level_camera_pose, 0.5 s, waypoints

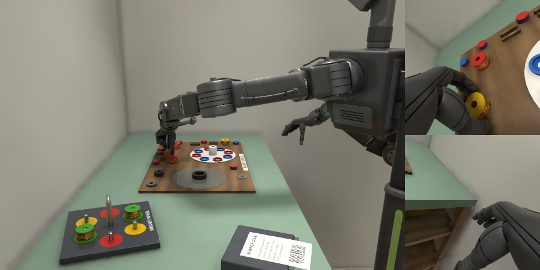R 387 417 1405, -35 93 -3, -58 -20 79, 81, tips 13 -10 103, 18 89 104, 3 90 105, -11 90 102, -24 88 86. L -126 403 1201, 1 100 0, 36 0 -93, 47, tips 13 -9 104, 20 -69 105, 5 -69 105, -8 -34 55, -18 -32 50. Base. Camera 430, 0 27 96, 100 1 0
R597604601465593497442480579081t500500500i500500500m500500500r500500500l500500500 L469601550501600500536500407047t500500500i500500500m500500500r500500500l500500500 B500500500

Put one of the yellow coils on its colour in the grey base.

R597604601465594497441481579081 L469601550500600500536500407037t500498500i500503500m500503500
